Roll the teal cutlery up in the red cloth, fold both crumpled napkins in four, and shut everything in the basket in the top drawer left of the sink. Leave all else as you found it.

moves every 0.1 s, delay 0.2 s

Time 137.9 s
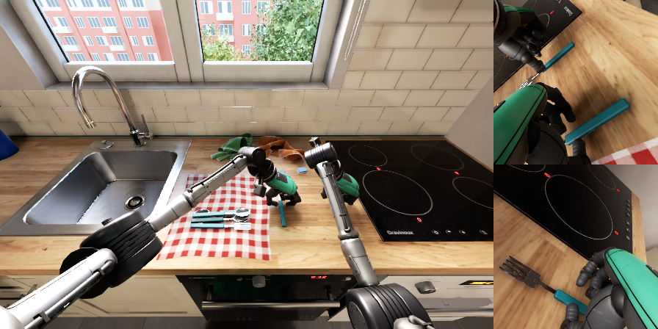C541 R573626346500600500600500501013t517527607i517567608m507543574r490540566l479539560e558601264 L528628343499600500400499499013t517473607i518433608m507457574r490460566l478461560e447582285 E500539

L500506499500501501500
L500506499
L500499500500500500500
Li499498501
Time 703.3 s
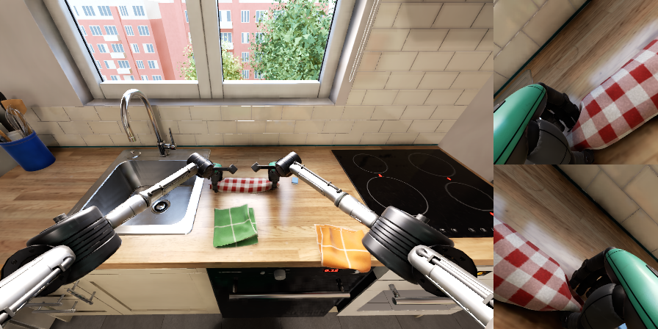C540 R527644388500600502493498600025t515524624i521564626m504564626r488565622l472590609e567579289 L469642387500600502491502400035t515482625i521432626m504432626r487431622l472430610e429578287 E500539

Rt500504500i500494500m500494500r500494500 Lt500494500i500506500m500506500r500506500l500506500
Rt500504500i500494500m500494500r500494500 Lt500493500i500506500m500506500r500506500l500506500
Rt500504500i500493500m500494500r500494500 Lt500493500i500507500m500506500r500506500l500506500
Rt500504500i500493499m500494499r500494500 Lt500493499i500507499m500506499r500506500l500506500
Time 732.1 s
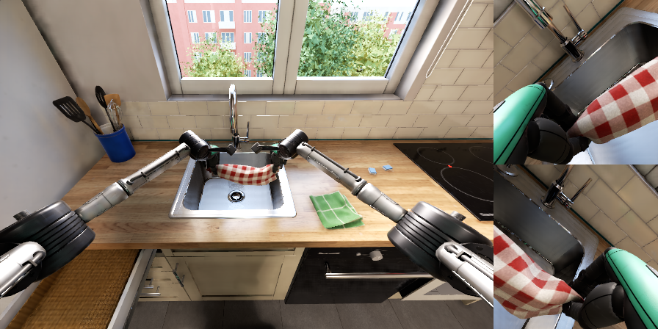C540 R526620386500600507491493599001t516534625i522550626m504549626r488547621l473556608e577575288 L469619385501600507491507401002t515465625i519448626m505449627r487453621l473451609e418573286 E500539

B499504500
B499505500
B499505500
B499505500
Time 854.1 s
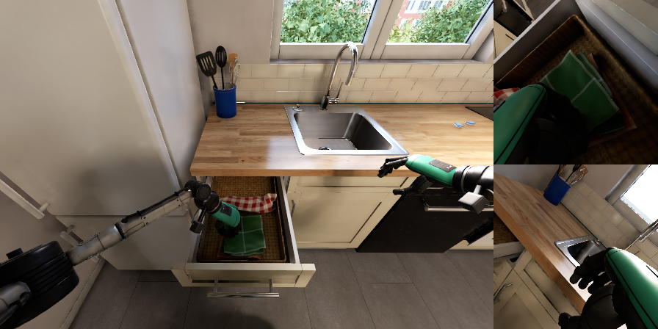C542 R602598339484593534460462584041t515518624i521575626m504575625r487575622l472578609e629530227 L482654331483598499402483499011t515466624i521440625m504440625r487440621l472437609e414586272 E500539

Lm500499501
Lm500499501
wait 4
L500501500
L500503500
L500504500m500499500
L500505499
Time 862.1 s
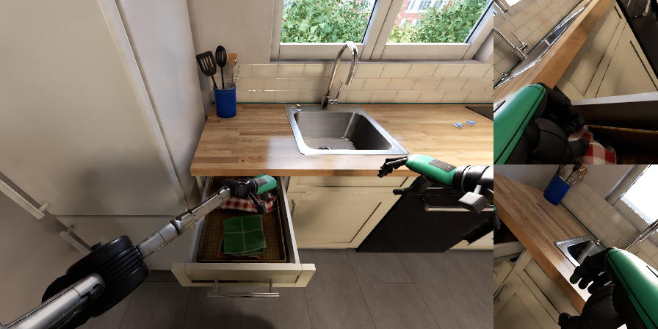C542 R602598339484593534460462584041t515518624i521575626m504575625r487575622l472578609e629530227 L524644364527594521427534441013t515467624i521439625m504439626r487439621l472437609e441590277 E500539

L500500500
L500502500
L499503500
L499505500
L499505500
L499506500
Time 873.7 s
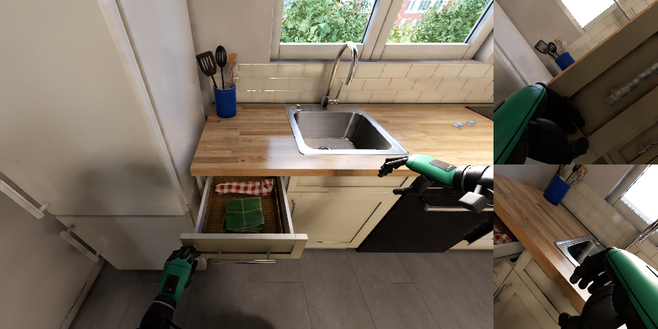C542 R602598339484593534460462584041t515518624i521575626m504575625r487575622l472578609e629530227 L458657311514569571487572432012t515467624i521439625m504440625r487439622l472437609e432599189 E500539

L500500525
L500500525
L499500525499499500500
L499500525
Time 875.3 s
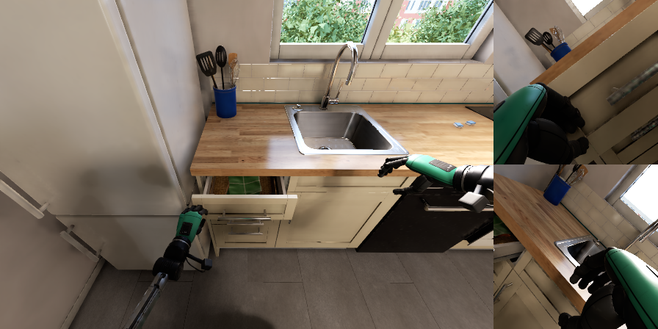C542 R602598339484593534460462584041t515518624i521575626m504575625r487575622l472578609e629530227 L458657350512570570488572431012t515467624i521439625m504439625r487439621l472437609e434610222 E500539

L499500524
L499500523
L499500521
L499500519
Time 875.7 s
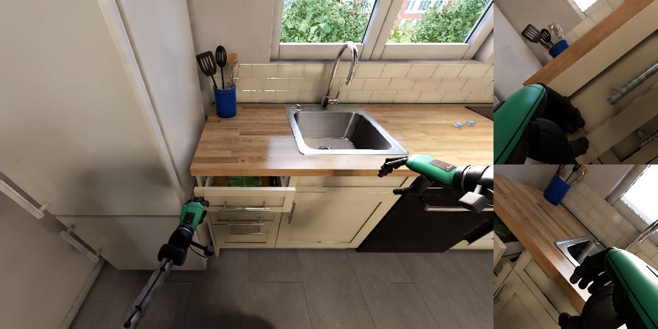C542 R602598339484593534460462584041t515518624i521575626m504575625r487575622l472578609e628530227 L458657359511570570488571431012t515467624i521439625m504439625r487439621l472437609e435610231 E500539

L500500516
L500500515
L500500513
L500500510
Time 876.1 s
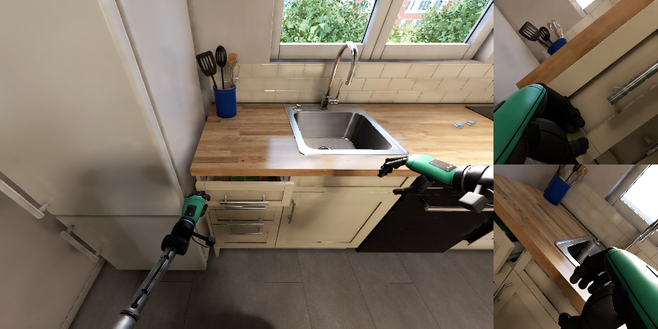C542 R602598339484593534460462584041t515518624i521575626m504575625r487575622l472578609e629530227 L458657366511570570488571431012t515467624i521439625m504439625r487439621l472437609e435609239 E500539

L500500507
hold
hold
hold
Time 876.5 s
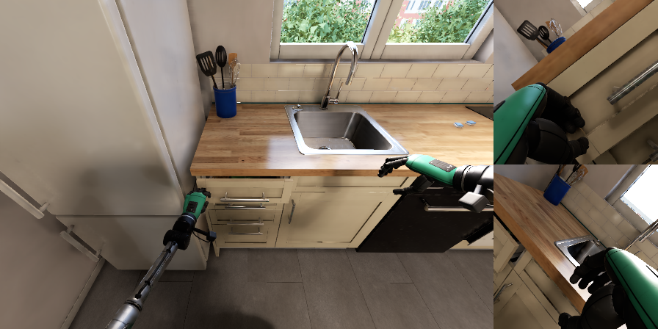C542 R602598339484593534460462584041t515518624i521575626m504575625r487575622l472578609e629530227 L458657370511570570488571431012t515467624i521439625m504439625r487439621l472437609e435608243 E500539

L500500501
L500500502m500497500
L500500503
L500500505m500497501
L500500506
L500500507
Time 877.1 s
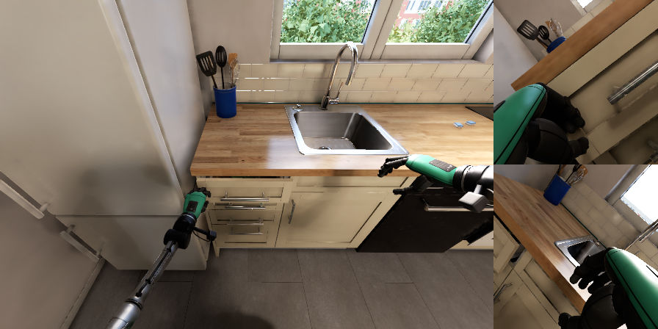C542 R602598339484593534460462584041t515518624i521575626m504575625r487575622l472578609e629530227 L458657371511570570488571431012t515467624i521439625m504440625r487439621l472437609e436608244 E500539

L500501507
L500501507m499497501
L500501507
L500501507
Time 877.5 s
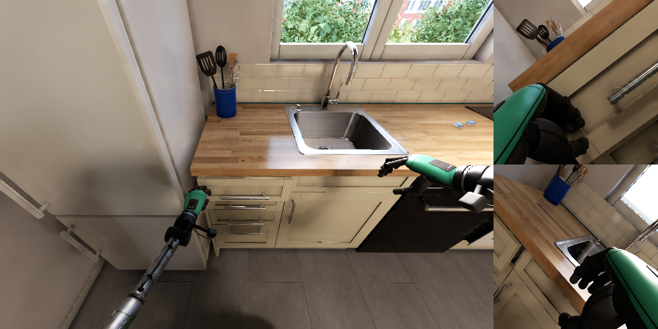C542 R602598339484593534460462584041t515518624i521575626m504575625r487575622l472578609e629530227 L458657373511570570489571431012t515467624i521439625m504439625r487439621l472437609e436607246 E500539

L499501507
L499501507
L499501507m500497501
L499501507
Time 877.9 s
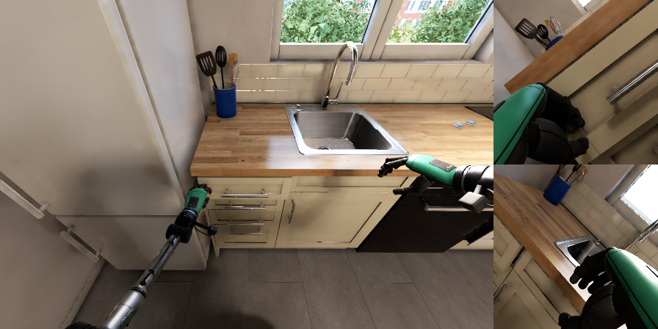C542 R602598339484593534460462584041t515518624i521575626m504575625r487575622l472578609e629530227 L458657375511570570488571431012t515467624i521439625m504439625r487439621l472437609e436607249 E500539

L500501507
L500501507
L500501507
L500501507
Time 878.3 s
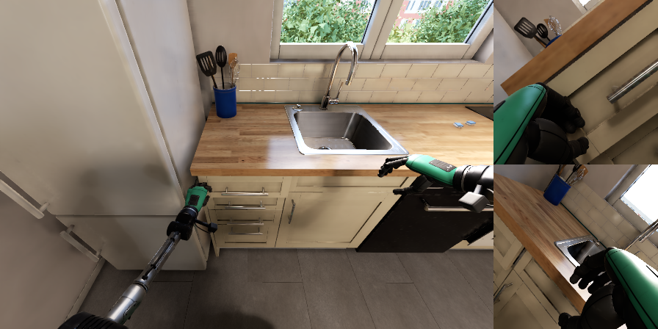C542 R602598339484593534460462584041t515518624i521575626m504575625r487575622l472578609e629530227 L458657378511570570488571431012t515467624i521439625m504439625r487439621l472437609e436606252 E500539

L500501507
L500501507m500498501
L500501507
L500501507
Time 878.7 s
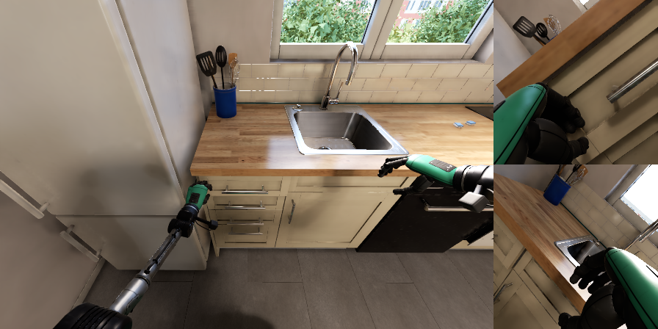C542 R602598339484593534460462584041t515518624i521575626m504575625r487575622l472578609e629530227 L458657380511570570488571431013t515467624i521439625m504439625r487439621l472437609e437604255 E500539

L500501507500500499500m500498501
L500501506
L500501506
L500501506m500501500
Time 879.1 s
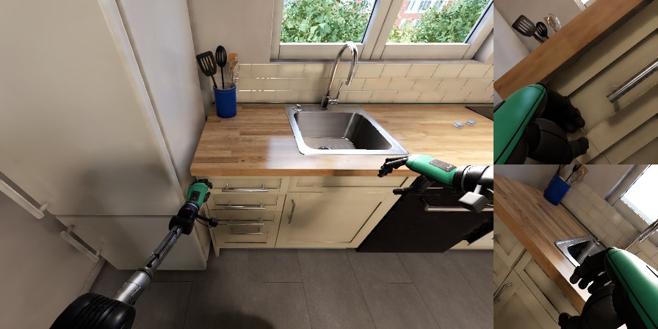C542 R602598339484593534460462584041t515518624i521575626m504575625r487575622l472578609e629530227 L457657383512570570489571431013t515467624i521439625m504438626r487439621l472437609e437603259 E500539

L500501506m500502499
L500500506
L500500505
L500500506
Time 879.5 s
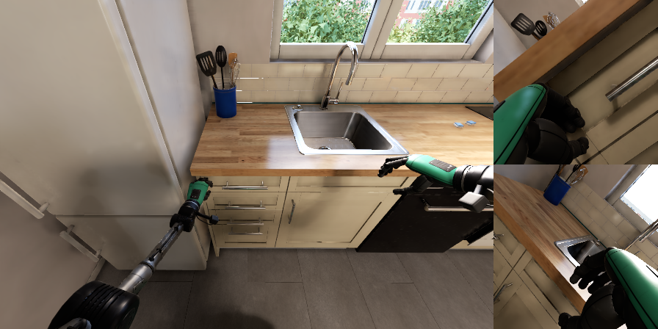C542 R602598339484593534460462584041t515518624i521575626m504575625r487575622l472578609e629530227 L457658385512570570489571431013t515467624i521439625m504439626r487439621l472437609e438601262 E500539

L499500506
L499500507
L500500500m500496502r500499501
Lm500494502
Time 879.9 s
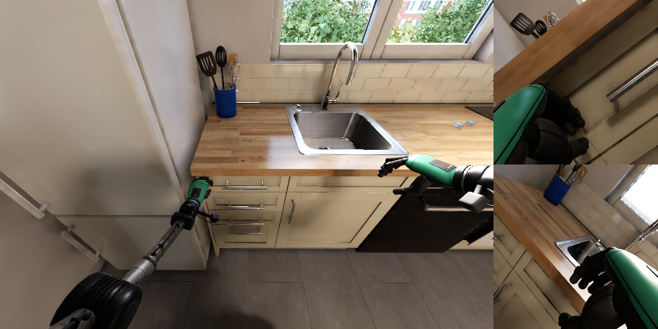C542 R602598339484593534460462584041t515518624i521575626m504575625r487575622l472578609e629530227 L457658388512570571489572431010t515467624i521439625m504443624r488440621l472437609e439599266 E500539

Lm500494502r500498501
hold
Lm499495502
Lm499495502
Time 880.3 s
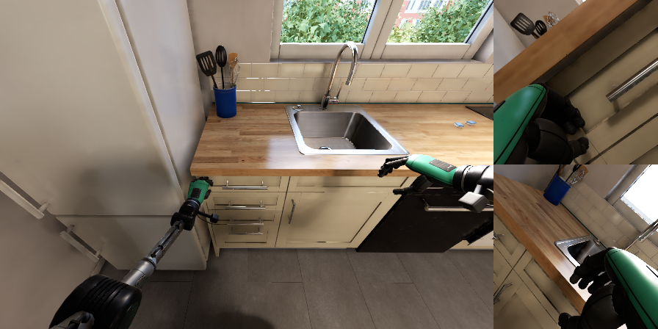C542 R602598339484593534460462584041t515518624i521575626m504575625r487575622l472578609e629530227 L458658387512570571489572431011t515467624i521439625m504442624r488439622l472437609e439600264 E500539

L499500499t500505500i500496500m499489502r500496500l500495500
L499499495500501500500t500511500i500490500m499485501r500491500l500490500
L498498487t500515500i500485500m500478500r500487500l499486500
L498498478t500513500i500487500m500480499l500488500
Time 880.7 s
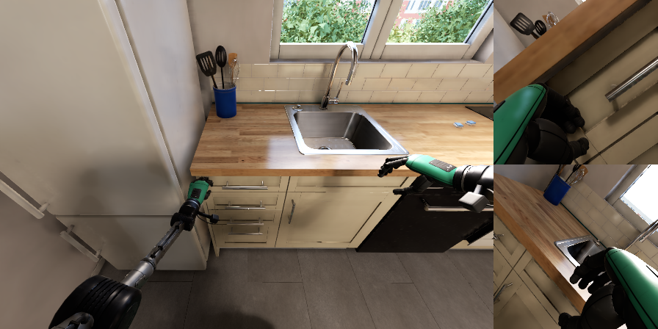C542 R602598339484593534460462584041t515518624i521575626m504575625r487575622l472578609e629530227 L457658386512570570489571431017t515469624i521437625m504438625r488436622l472434609e439600264 E500539

L498498470m500487499r500492500
L497496465m501500500
L496492465500501501500m500505501
L496488467499501501500m500506501
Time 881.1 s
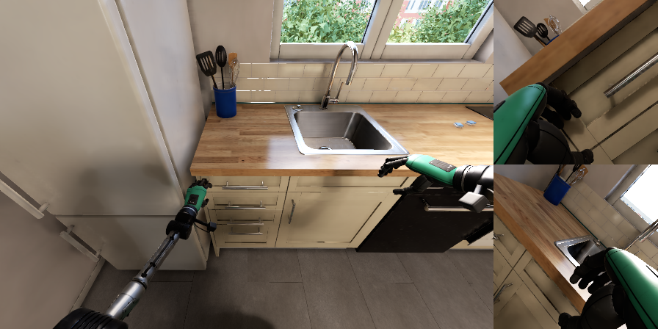C542 R602598339484593534460462584041t515518624i521575626m504575625r487575622l472578609e629530227 L457657377512570570489571431049t515483624i521422625m504416625r488423622l472420609e436605253 E500539

L495482470497501501500m500503500
L495477473495502501500
L493472475494502501500
L494471476493502501500
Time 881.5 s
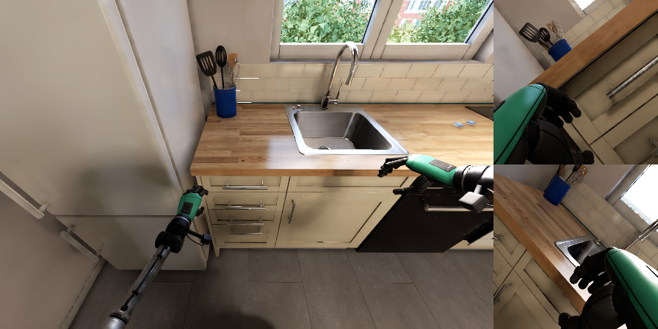C542 R602598339484593534460462584041t515518624i521575626m504575625r487575622l472578609e629530227 L455652363512572568486569429047t515484624i521422625m504422625r488422622l472420609e431609236 E500539

L494471476493502501500
L494471476493503501500
L494470476494503501500
L494470476494502502500
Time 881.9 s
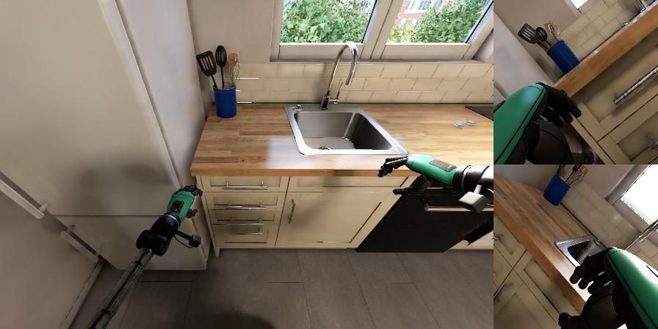C542 R602598339484593534460462584041t515518624i521575626m504575625r487575622l472578609e629530227 L453640353513579560483562423047t515484624i521422625m504422625r488422622l472420609e423607225 E500539

L494472477493502501500
L494474479494502501500
L495479483495502501500
L497485487496501501500
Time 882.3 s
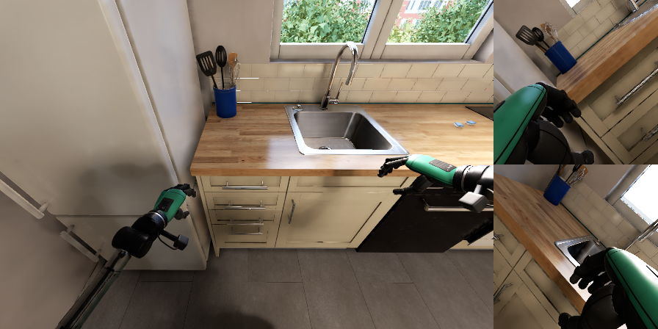C542 R602598339484593534460462584041t515518624i521575626m504575625r487575622l472578609e629530227 L450629343513584553480554418047t515484624i521422625m504422625r488422622l472420609e413603218 E500539

L498491493
L499496497499501500500
hold
hold
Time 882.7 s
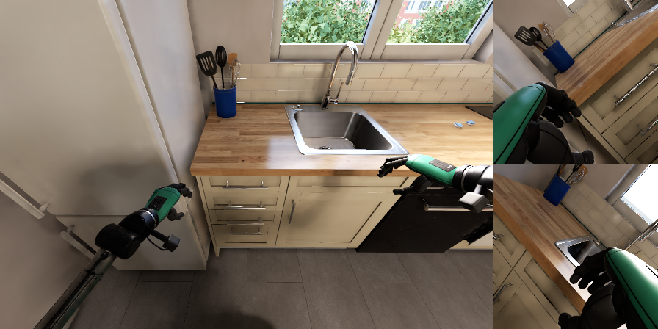C542 R602598339484593534460462584041t515518624i521575626m504575625r487575622l472578609e629530227 L449623338513586549478550416047t515484624i521422625m504422625r488422622l472420609e408600215 E500539

hold
hold
hold
hold
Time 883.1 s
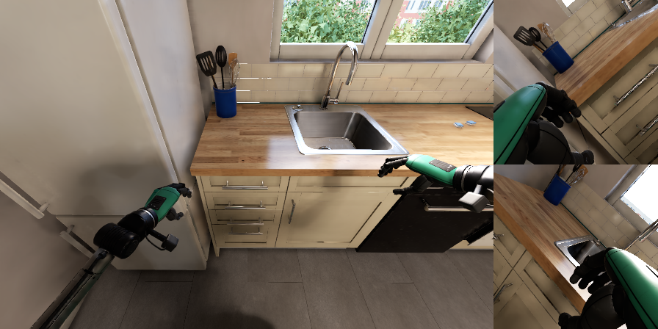C542 R602598339484593534460462584041t515518624i521575626m504575625r487575622l472578609e629530227 L449623338513586548478550416047t515484624i521422625m504422625r488422622l472420609e407599215 E500539

hold
hold
hold
hold
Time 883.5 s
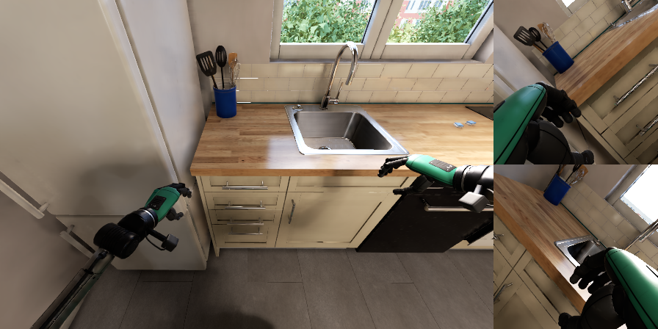C542 R602598339484593534460462584041t515518624i521575626m504575625r487575622l472578609e629530227 L449623338513586549478550416047t515484624i521422625m504422625r488422622l472420609e407599215 E500539

done
